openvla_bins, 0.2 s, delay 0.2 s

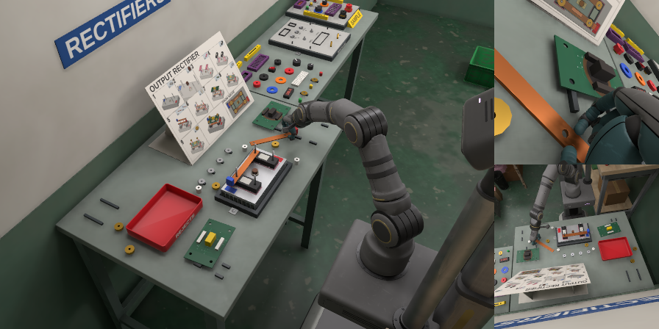R 150 -105 1566, 0 70 71, -34 -67 66, 8, tips 15 24 90, 15 53 91, 5 37 56. Base. Camera 1032, 0 -71 -71

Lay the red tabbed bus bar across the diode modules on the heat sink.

128 128 127 128 128 128 0 127 129 127 128 127 127 128 128 128 128 128 128
